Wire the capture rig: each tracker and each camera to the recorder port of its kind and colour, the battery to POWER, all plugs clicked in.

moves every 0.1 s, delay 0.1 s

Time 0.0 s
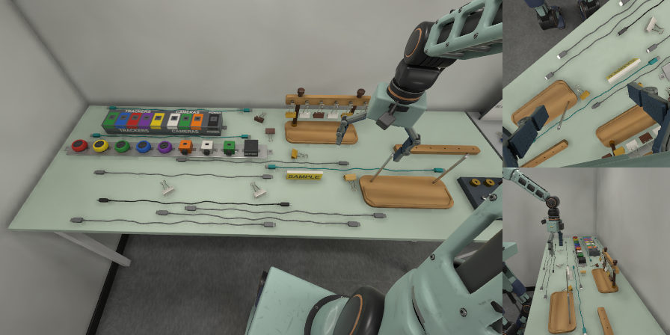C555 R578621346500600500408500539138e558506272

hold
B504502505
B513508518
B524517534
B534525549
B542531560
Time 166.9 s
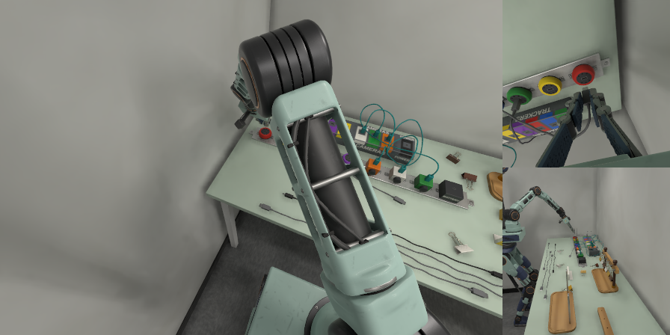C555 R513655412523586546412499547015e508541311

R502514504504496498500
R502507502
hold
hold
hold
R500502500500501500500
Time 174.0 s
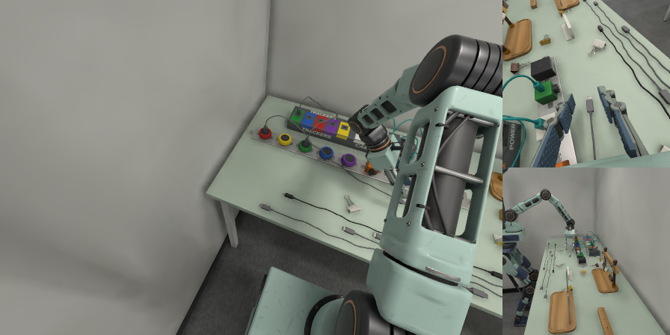C555 R625662341563566459446499416047e569547316

R500506500
hold
hold
hold
R500502500500500500488
R501506501500500500479
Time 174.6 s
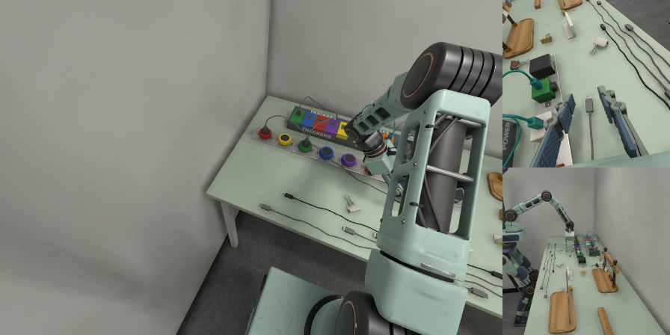C555 R626666340566564460448500414047e568550318

R501511502
R501514502501501500500
R501516501
R501516500
R501515500
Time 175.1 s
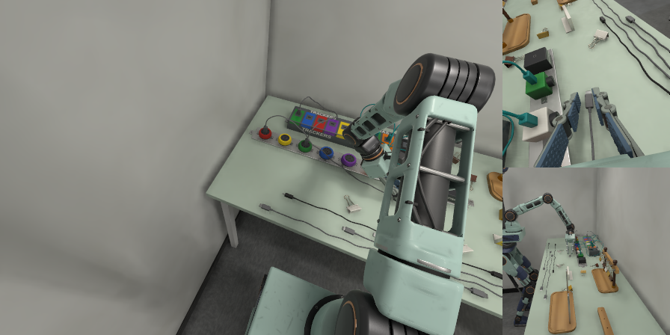C555 R626673341565564460448500415026e568555320

R500512500
R500509501
R500505501
hold
hold
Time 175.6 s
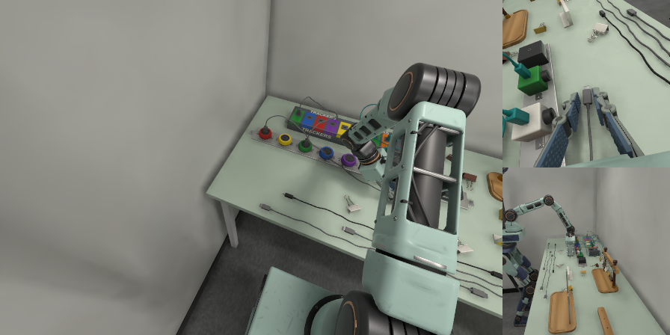C555 R626677341565564460448500415026e569559322

R500502500500500500474
hold
hold
hold
hold
hold
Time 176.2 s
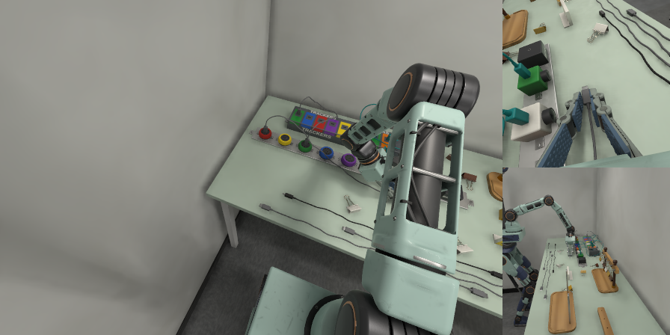C555 R626678341565564460448500415015e569560322

hold
hold
R500497501501500501500
R500490501501501502500
R500475502502505504500
R499462505504508507500e514470480
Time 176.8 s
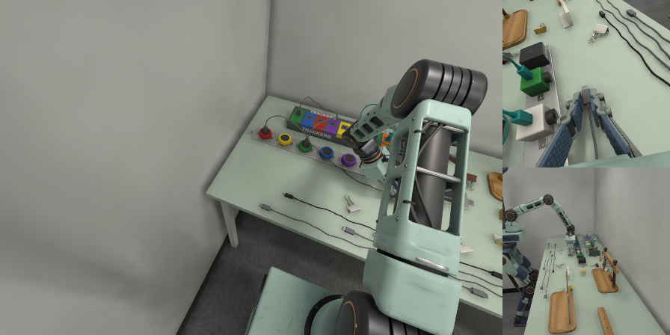C555 R626676341565565460447500415015e569558321

R498454509507510509500
R497452511508512510500
R494453514508513511500
R491455518509513511500
R488458521510513510500
